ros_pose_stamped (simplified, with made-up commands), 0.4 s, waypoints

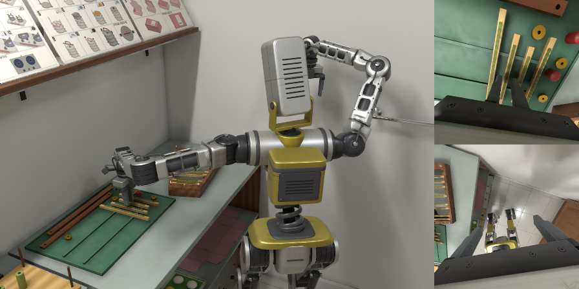R 376 -147 433, 0 0 -100, 0 -100 0, 110. L 195 610 59, 0 0 -100, 88 -47 0, 21. Base. Camera -1227 342 960, 90 -6 -42, -7 -100 -1
right_pose: {position: {x: 0.3757, y: -0.1475, z: 0.4335}, orientation: {x: -1.000, y: 0.000, z: 0.000, w: 0.000}}
right_gripper: {position: 0.1100}
left_pose: {position: {x: 0.1945, y: 0.6098, z: 0.0592}, orientation: {x: -0.858, y: -0.513, z: 0.000, w: 0.002}}
left_gripper: {position: 0.0207}
base: {forward: 0.0000, left: 0.0000, turn_left: 0.000}

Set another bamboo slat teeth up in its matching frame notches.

left_pose: {position: {x: 0.1958, y: 0.6113, z: 0.0397}, orientation: {x: -0.858, y: -0.513, z: 0.000, w: 0.002}}
